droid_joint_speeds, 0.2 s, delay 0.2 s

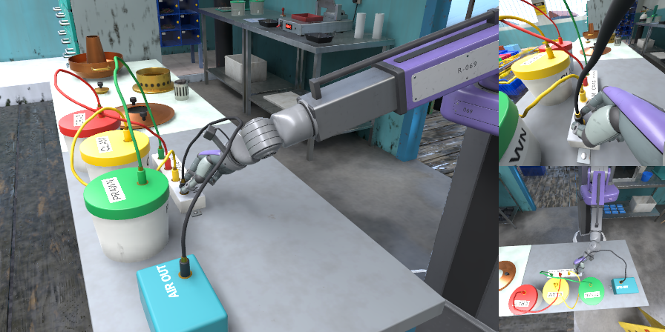R joints 20 74 159 -49 -47 134, 727 -351 49, 65 -18 -74, -36 -93 -9, 0, tips 20 42 121, 20 67 123, 7 32 70, -8 29 64, -17 31 56. Torso joints 697. Base. Camera 1084 356 521, -53 -70 -47, -80 60 0

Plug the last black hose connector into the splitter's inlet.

[-0.01, 0.01, -0.002, 0.01, -0.01, -0.01, 1.00, 0.001, -0.010, -0.001, -0.006, 0.016, 0.000, 0.000, 0.000, 0.000, 0.000, 0.000, 0.000, 0.000, 0.000, 0.000, 0.002, 0.000, 0.000, 0.00]
